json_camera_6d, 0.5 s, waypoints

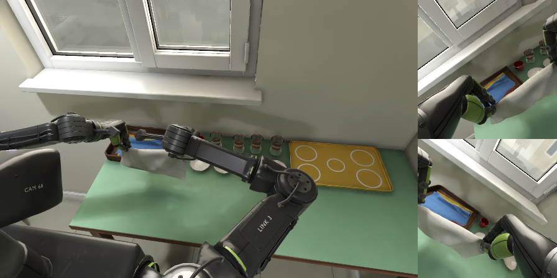R -91 39 846, -6 62 79, 12 -78 62, 0, tips 17 38 124, 17 51 126, 5 47 124, -10 43 56, -22 42 51. L -281 19 874, 19 64 75, -21 77 -60, 0, tips 18 -31 124, 25 -45 124, 6 -44 124, -10 -43 56, -22 -42 51. Base. Camera 819, -5 -70 -71
{"right": {"position": [-0.091, 0.039, 0.846], "rotation": [-0.991, -0.128, 0.026, 0.116, -0.777, 0.618], "gripper": 0.000, "thumb": [0.017, 0.038, 0.124], "index": [0.017, 0.051, 0.126], "middle": [0.005, 0.047, 0.124], "ring": [-0.010, 0.043, 0.056], "little": [-0.022, 0.042, 0.051]}, "left": {"position": [-0.281, 0.019, 0.874], "rotation": [0.958, 0.046, -0.282, -0.214, 0.768, -0.604], "gripper": 0.000, "thumb": [0.018, -0.031, 0.124], "index": [0.025, -0.045, 0.124], "middle": [0.006, -0.044, 0.124], "ring": [-0.010, -0.043, 0.056], "little": [-0.022, -0.042, 0.051]}, "base": [0.000, 0.000, 0.000]}

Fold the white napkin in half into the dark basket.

{"right": {"position": [-0.164, 0.017, 0.872], "rotation": [-0.991, -0.129, 0.024, 0.116, -0.779, 0.616], "gripper": 0.000, "thumb": [0.018, 0.063, 0.113], "index": [0.020, 0.035, 0.119], "middle": [0.005, 0.038, 0.118], "ring": [-0.010, 0.043, 0.056], "little": [-0.021, 0.042, 0.051]}, "left": {"position": [-0.354, -0.002, 0.901], "rotation": [0.959, 0.045, -0.280, -0.213, 0.769, -0.603], "gripper": 0.000, "thumb": [0.018, -0.056, 0.115], "index": [0.019, -0.035, 0.119], "middle": [0.004, -0.035, 0.119], "ring": [-0.010, -0.043, 0.056], "little": [-0.021, -0.042, 0.051]}, "base": [0.000, 0.000, 0.000]}
